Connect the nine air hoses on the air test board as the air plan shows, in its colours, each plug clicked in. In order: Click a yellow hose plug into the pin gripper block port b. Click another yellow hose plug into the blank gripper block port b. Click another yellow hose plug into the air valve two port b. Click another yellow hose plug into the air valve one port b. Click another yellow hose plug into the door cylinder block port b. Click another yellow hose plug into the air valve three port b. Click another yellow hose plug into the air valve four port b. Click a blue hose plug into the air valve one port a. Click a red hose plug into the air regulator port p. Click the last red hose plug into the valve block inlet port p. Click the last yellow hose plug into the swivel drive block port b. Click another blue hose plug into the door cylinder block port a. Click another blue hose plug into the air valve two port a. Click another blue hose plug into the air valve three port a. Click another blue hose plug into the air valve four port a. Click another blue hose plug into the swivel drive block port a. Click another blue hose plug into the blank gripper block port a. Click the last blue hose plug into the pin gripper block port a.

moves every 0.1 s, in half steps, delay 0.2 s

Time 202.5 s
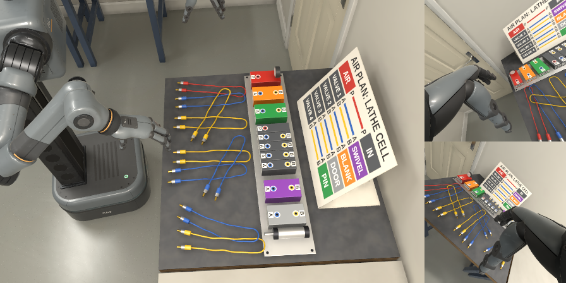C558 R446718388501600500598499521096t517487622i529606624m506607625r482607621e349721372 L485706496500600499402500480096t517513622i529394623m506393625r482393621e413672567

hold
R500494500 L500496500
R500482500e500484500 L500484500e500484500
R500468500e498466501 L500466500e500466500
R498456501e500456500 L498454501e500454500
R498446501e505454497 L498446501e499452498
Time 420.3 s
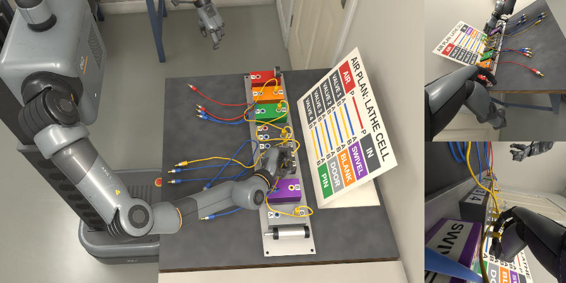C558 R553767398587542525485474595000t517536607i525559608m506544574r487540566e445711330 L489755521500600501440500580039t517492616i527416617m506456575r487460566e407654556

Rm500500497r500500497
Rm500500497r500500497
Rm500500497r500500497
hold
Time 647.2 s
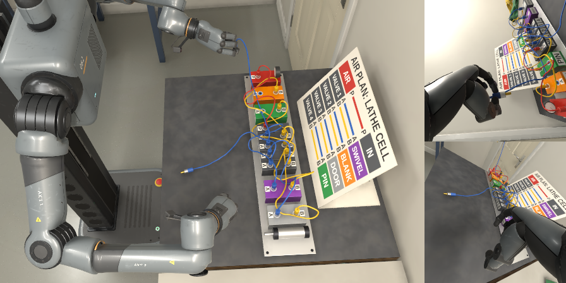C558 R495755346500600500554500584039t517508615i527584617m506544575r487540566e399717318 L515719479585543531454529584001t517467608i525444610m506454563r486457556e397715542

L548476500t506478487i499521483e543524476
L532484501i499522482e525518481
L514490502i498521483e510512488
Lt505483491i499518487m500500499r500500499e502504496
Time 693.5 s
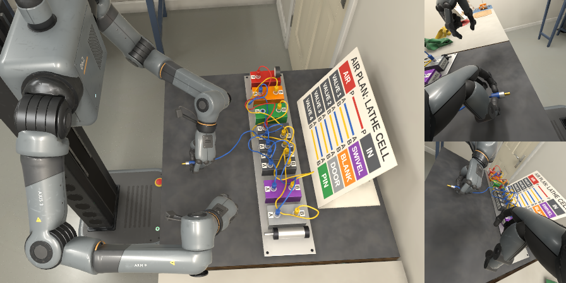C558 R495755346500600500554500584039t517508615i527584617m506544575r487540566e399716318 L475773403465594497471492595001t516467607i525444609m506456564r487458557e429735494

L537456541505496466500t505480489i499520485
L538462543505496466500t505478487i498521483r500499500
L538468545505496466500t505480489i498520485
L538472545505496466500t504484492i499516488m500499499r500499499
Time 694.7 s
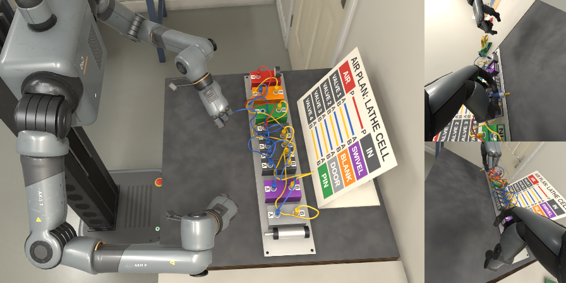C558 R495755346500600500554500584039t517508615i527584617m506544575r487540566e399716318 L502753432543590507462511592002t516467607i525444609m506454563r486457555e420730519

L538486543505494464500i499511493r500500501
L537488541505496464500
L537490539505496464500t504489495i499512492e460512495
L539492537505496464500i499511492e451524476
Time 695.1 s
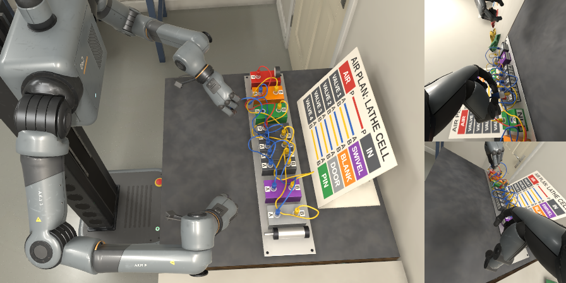C558 R495755346500600500554500584039t517508615i527584617m506544575r487540566e399716318 L511749441565576511463518591002t516467607i525444609m506454563r486457556e414729524

L541494535505496466500i499512492e455524470
L545496530505494464500t504486494i499514490e469520471
L549502526503494466500t504484492i499516488e485516475
L555514516503498476500t504482491i499518487e509512474
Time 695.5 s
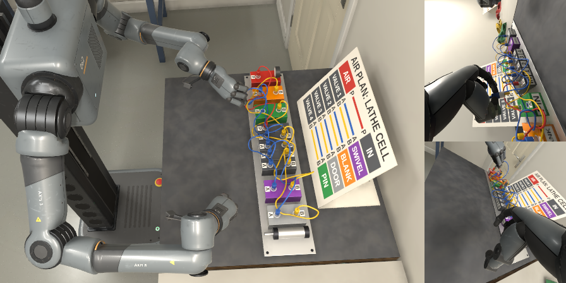C558 R495755346500600500554500584039t517508615i527584617m506544575r487540566e399716318 L521747449582556516466524591002t517467607i525444609m506454563r486457556e406734519

L560526508501498484500t505480489i499519485e529508475
L548538502e529504481
L528546499e520502487
L510538500e510502494
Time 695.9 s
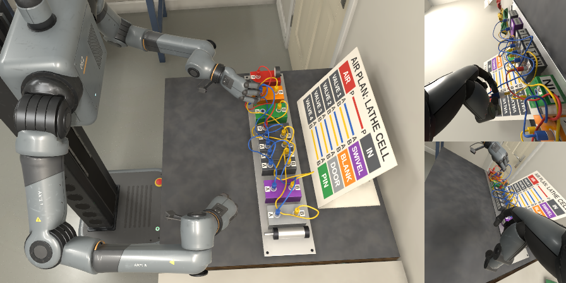C558 R495755346500600500554500584039t517508615i527584617m506544575r487540566e399716318 L533750452589541519468529590002t516467607i525444609m506454563r486457556e410735514

L502524500t504485493i499516489m500500499r500500499e504502496
L500512500t503489495i499512492e500500498
L500504500t503490496i499511493
Lm500500501
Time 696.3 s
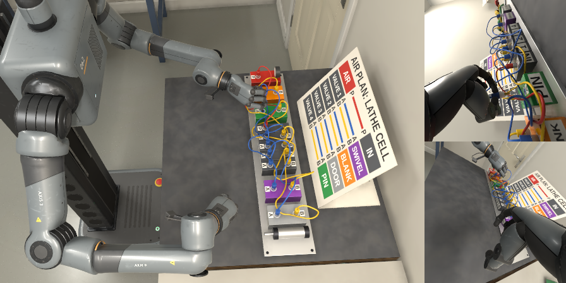C558 R495755346500600500554500584039t517508615i527584617m506544575r487540566e399716318 L536757452589541519468529590002t517467608i525444609m506454562r486457556e411736513

Lr500500501
L498502500
L498508500502500500500
L498514500502500498500
L498518500
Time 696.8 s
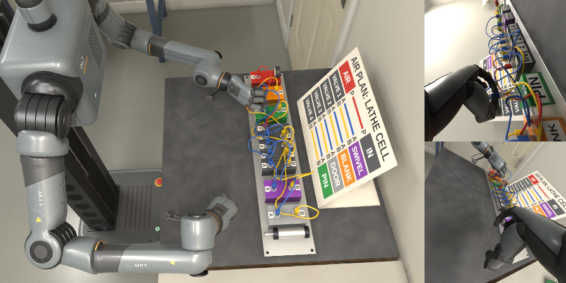C558 R495755346500600500554500584039t517508615i527584617m506544575r487540566e399716318 L535758452589541519468529590002t517467608i525444610m506454563r486457556e411736513

L498520500502500498500
L498520500502500498500
L498518500t502488495i499512493
L500518502
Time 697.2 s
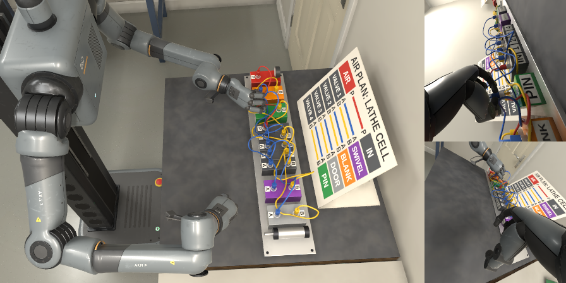C558 R495755346500600500554500584039t517508615i527584617m506544575r487540566e399716318 L535762452590539519468528591002t517467608i525444610m506454563r486457556e411736513

L500516500
L500512500
L498512500502500500500t504487494i499513491
Lt505485493i499516490m500501500
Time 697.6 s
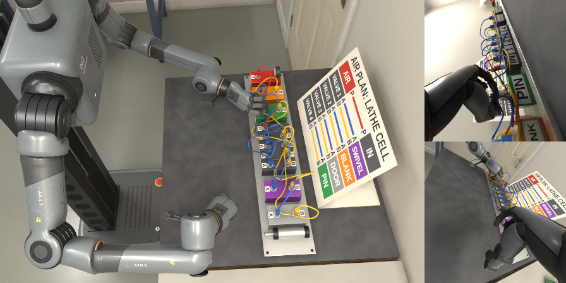C558 R495755346500600500554500584039t517508615i527584617m506544575r487540566e399716318 L535765452590539519468528591001t515467607i525444610m506454563r486457556e412736513

L500510502t505483492i499518488
Lt506481490i499519486
Lt506479488i498521484
Lt507477487i498523482
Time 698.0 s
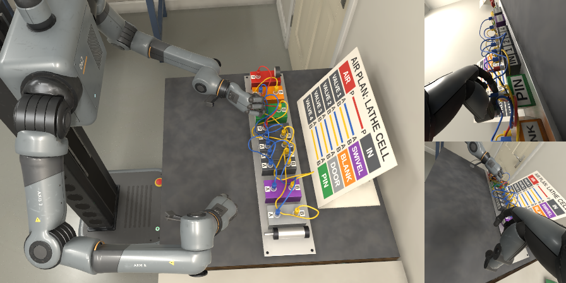C558 R495755346500600500554500584039t517508615i527584617m506544575r487540566e399716318 L535765452590538520469528591000t514466607i525445610m506455563r486457556e412736512

L500504504
L500498504498500502500
L500494504494500500500
L498492502490500500500t507478488i498522483
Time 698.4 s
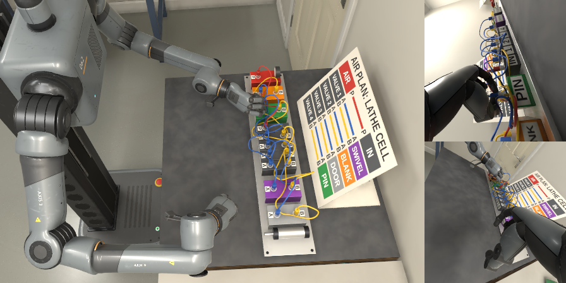C558 R495755346500600500554500584039t517508615i527584617m506544575r487540566e399716318 L535765452590539520469528591000t514466607i525445610m506455563r486457556e412736513

L498498500488500500500t506482491i498519487m500499499r500500499
L500506500490500500500t506486493i499515490
L500510502t506488494i499514491
L500510500
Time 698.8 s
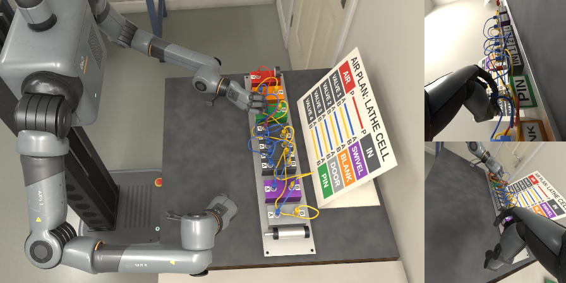C558 R495755346500600500554500584039t517508615i527584617m506544575r487540566e399716318 L535765453590540517468534588000t513466608i525445611m506455563r486457556e412735514

L500512500t506485493i499516490m500501501
Lt506483492i498518488r500500501
L500512502t507481490i499520486
Lt507479488i498521483
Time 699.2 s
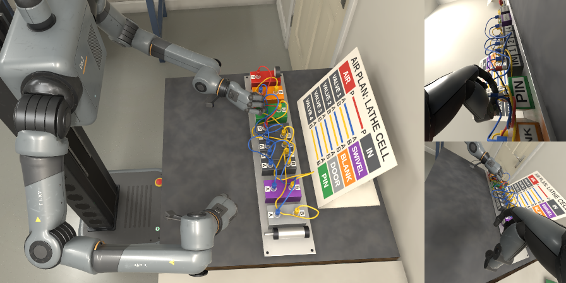C558 R495755346500600500554500584039t517508615i527584617m506544575r487540566e399716318 L535765452590540516469536588000t513466608i525445611m506455563r486457555e413734515

Lt508477487i498523482
Lt508476486i498524481
Li498524480
hold
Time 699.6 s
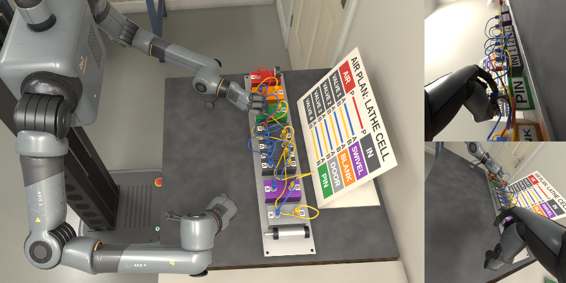C558 R495755346500600500554500584039t517508615i527584617m506544575r487540566e399716318 L535765452590540516469536588000t512465608i525445611m506455563r486457556e413735515

L500506504
L500500504498500502500
L500496504492500502500
L502494502488500500500
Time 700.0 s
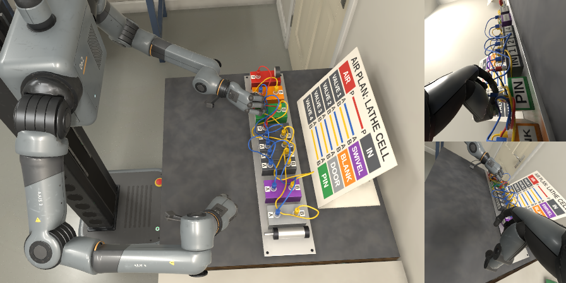C558 R495755346500600500554500584039t517508615i527584617m506544575r487540566e399716318 L535765452590541516468536588000t512465608i525445611m506455563r486457556e413734515

L502498500488500500500t509480489i499521484
L500506500492500500500t508484492i499518488m500499499r500500499
L500512500496500500500t508488494i499514491
L500510500
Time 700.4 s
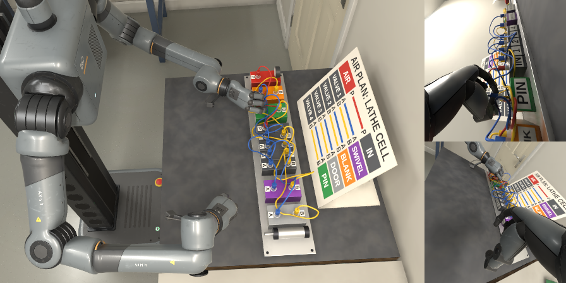C558 R495755346500600500554500584039t517508615i527584617m506544575r487540566e399716318 L535765453590543513468542585000t511465608i525445611m506455563r486457556e414733517

L500514500t508485493i499516489e510494508
Lt508483491i499518487m500501501r500500501e512492510
L500514502500500502500t509481490i499520485
Lt509479488i498522483
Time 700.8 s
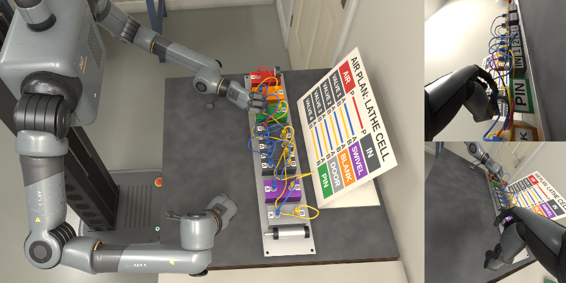C558 R495755346500600500554500584039t517508615i527584617m506544575r487540566e399716318 L535765452590542512468544584000t511465608i525445611m506454562r486457555e416732518

Lt510477486i498524481
Lt510476486i498524480
hold
hold
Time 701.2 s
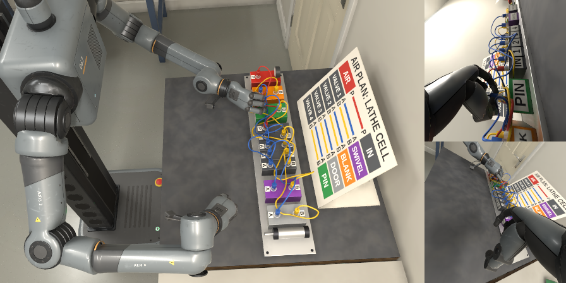C558 R495755346500600500554500584039t517508615i527584617m506544575r487540566e399716318 L535766452590542512468544584000t510465607i525445611m506455563r486457556e416732518

L500506502
L498500504498500502500
L498494506490500502500
L500488504484500503500t512479488i499522483
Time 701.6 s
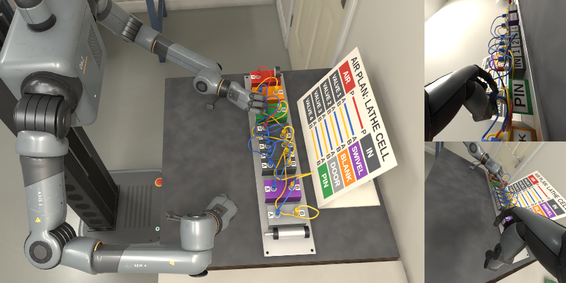C558 R495755346500600500554500584039t517508615i527584617m506544575r487540566e399716318 L535766452590543512468544584000t509463607i524446611m506455563r486457556e416732518

L500496500484500503500t512483491i499518486m500499499r500500499e504494510
L498504498486500500500t511487494i499514490
L498510498492500500500t511489495i499513491
L500510500
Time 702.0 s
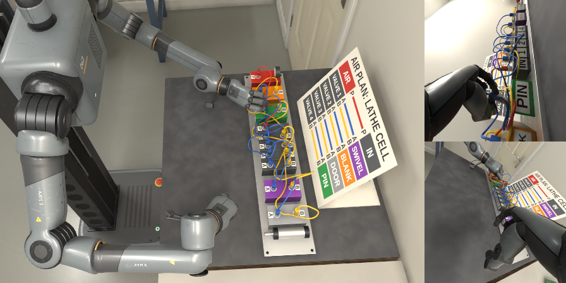C558 R495755346500600500554500584039t517508615i527584617m506544575r487540566e399717318 L535765453589545507467552579000t508463607i524447611m506455563r486457556e417731520

L498510500m500500501
L498510500t511486493i499515489r500500501
Lt511483492i499517487
Lt511481490i498519485
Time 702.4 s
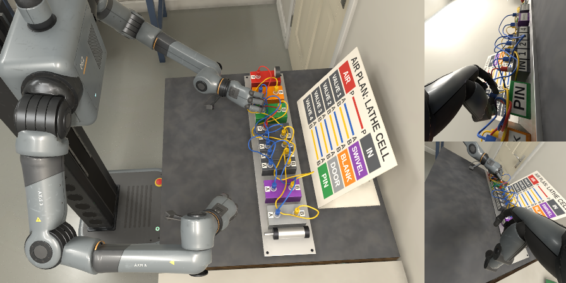C558 R495755346500600500554500584039t517508615i527584617m506544575r487540566e399716318 L535766453589545506467554577000t508464607i524447611m506454563r486457556e418730520

Lt512479488i499521483
Lt512478487i498523481
Lt513477486i498524480
L498506502
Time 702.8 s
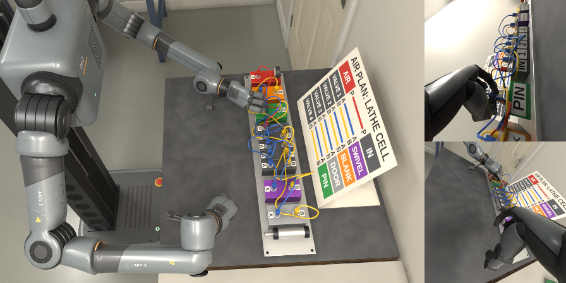C558 R495755346500600500554500584039t517508615i527584617m506544575r487540566e399716318 L535766452589545506467554578000t508463607i524447611m506454563r486457556e418730520

L498500502
L500494502504500500500
L500486500508500500500t513479488i498521482
L500480498518498497500t513483491i499518485m500500499r500500499
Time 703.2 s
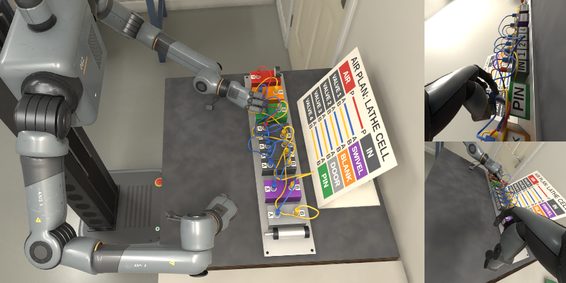C558 R495755346500600500554500584039t517508615i527584617m506544575r487540566e399717318 L535766453589546506467553578000t507462607i524449611m506454563r486457556e417731520

L500478498526496497500t513487494i499514489
L500482498526496497500t512490497i499511492
L500486498520498497500t512493498i500508494m500501502r500501501
L500490500514498498500t511495499i499507495m500501504r500502504
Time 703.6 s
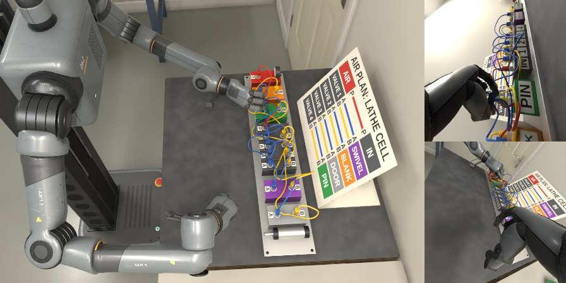C558 R495755346500600500554500584039t517508615i527584617m506544575r487540566e399716318 L535762452589543514466542584000t506462607i524449611m506454562r486457556e412735514

L500492500510498500500t510493497m500501505
Lt507491496i499510493r500501503
L500498500502500500500i499511493
Lt505489495i499511492
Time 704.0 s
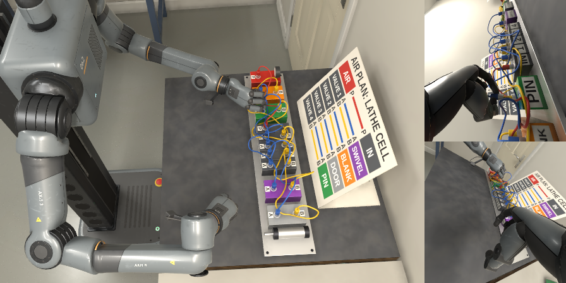C558 R495755346500600500554500584039t517508615i527584617m506544575r487540566e399716318 L535760453589540520466534588000t512466609i524446612m506456567r487458559e409738509

hold
Lt505487494i499512491m500500499
Li499513491r500500499
Lt505486494
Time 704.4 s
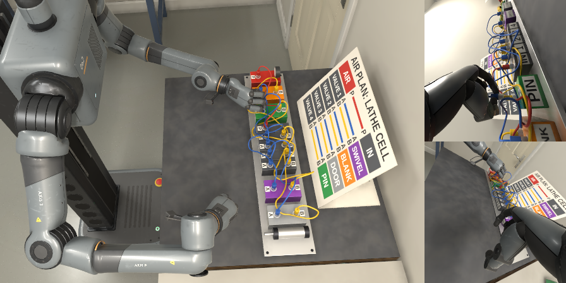C558 R495755346500600500554500584039t517508615i527584617m506544575r487540566e399716318 L535760453590540520466533588000t512466609i524446612m506456567r487459560e409738509

Li499514491m500500499
Lt506485493i499514490r500499499
L498498500t506485493i499515490
L492486500t506484492i499515489m500500499
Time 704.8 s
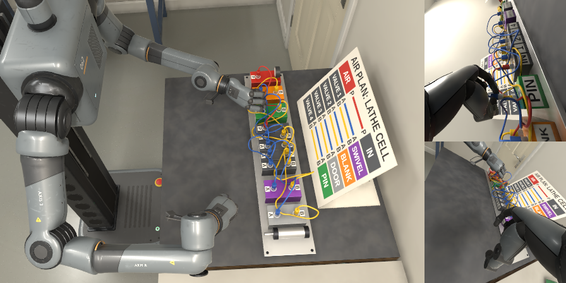C558 R495755346500600500554500584039t517508615i527584617m506544575r487540566e399716318 L535760452590540520466534588000t511466609i524446611m506456566r487459559e409738509

L482474497i499516489
L468470493500502504500e461508481
L458472489500502512500t507484492m500500499r500500499e455510476
L460478489501506522500t507485493i499514490e463510467
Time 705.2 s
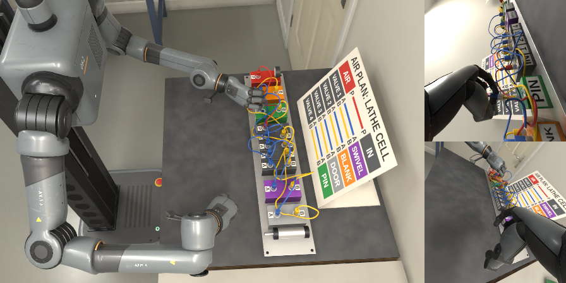C558 R495755346500600500554500584039t517508615i527584617m506544575r487540566e399716318 L532756452589540519466533588000t510465608i524447611m506456565r487458558e404739507

L464486491499508532500i499515490m500499499r500500498e475510465
L464492489499510536500t508484492i499516489e489506470
L464498489501508536500t508482491i499518487m500500499e499504478
L464500487501508536500t508480490i498519486e514500500
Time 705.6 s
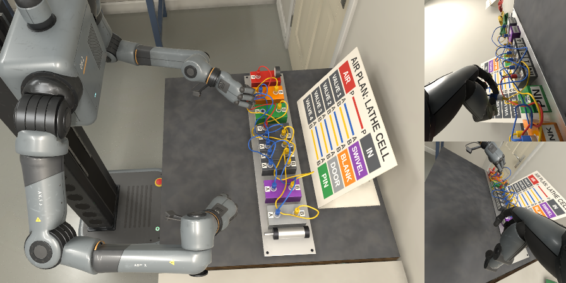C558 R495755346500600500554500584039t517508615i527584617m506544575r487540566e399716318 L523752449581556515465527590000t510465608i524447611m506455564r486458557e398741500

L464500489499510536500t509480489i499519485e527496521
L464502489499510538500t510480489m500500501r500500501e531494519
L466502487499510538500t511480489i499519484e532496507
L466504487499510536500
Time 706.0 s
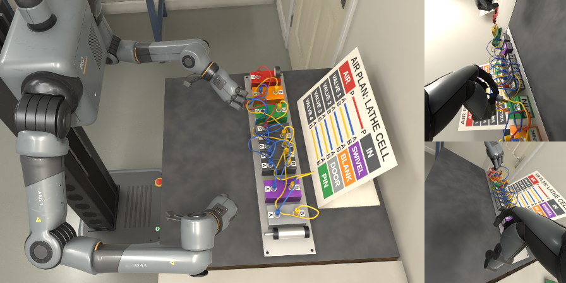C558 R495755346500600500554500584039t517508615i527584617m506544575r487540566e399716318 L514753447565576510466517592000t508463608i524448611m506455564r486458556e402740502

L464506487501510536500i499520484r500500501
L463506485501510538500
L465508485499510538500
L466510487499510536500t513484492i499516487m500500501
